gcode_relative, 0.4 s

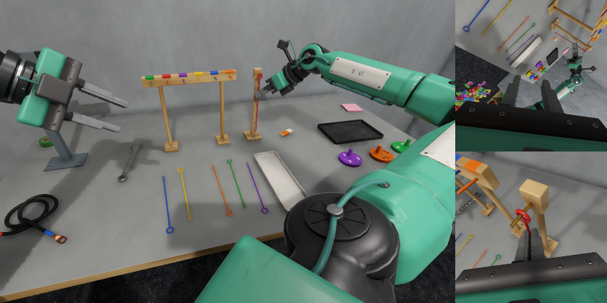R 425 -737 198, 76 4 -65, 0 -100 -6, 2. L 471 -255 310, -32 -72 -62, 17 -69 70, 36. Camera 103 -75 497, 45 -66 -60, -82 -57 0

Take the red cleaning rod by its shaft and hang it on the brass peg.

T1 G91 G1 X-0.1 Y-0.1 Z-0.2 A0.4 B0.3 C0.0 S13.5
